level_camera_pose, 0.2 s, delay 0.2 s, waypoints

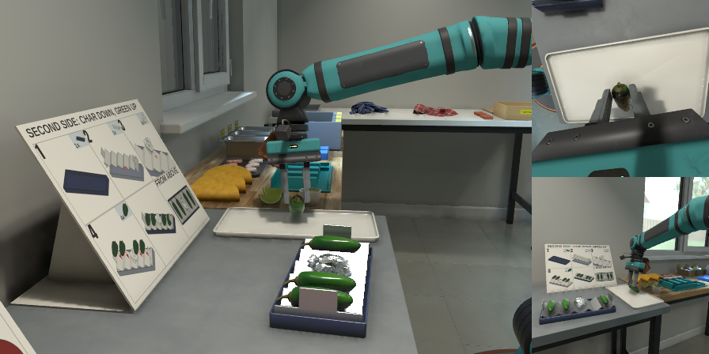R 63 297 1056, 6 97 -23, -100 7 2, 31. Camera 359, 0 23 97, 100 1 0
R516574514506597477400507502031

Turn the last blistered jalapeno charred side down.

R516571520497587451400500506030
